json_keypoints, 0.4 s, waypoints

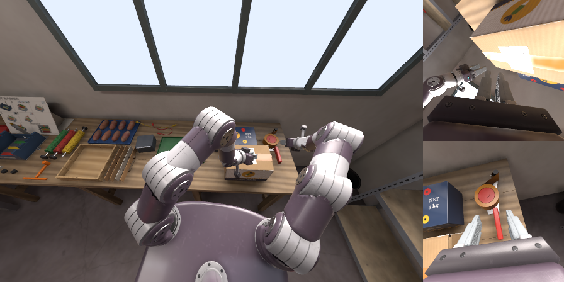R 612 -394 188, 62 5 -78, 8 -100 0, 56. L 446 -161 249, 50 -65 -57, 56 75 -36, 15. Base. Head 8 53. Camera 17 8 908, 60 8 -80, 14 -99 0
{"right": {"points": [537.4, -399.8, 282.2, 609.0, -356.2, 188.3, 614.8, -431.5, 188.2]}, "left": {"points": [385.0, -83.3, 317.3, 455.5, -148.1, 242.8, 435.7, -174.5, 255.4]}, "base": [0.0, 0.0, 0.000], "head": [0.138, 0.919]}

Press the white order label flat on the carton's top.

{"right": {"points": [537.5, -399.7, 282.1, 609.0, -356.1, 188.2, 614.9, -431.5, 188.1]}, "left": {"points": [399.0, -78.5, 319.4, 465.9, -151.6, 249.4, 436.6, -171.3, 250.9]}, "base": [-0.1, 0.2, 0.000]}
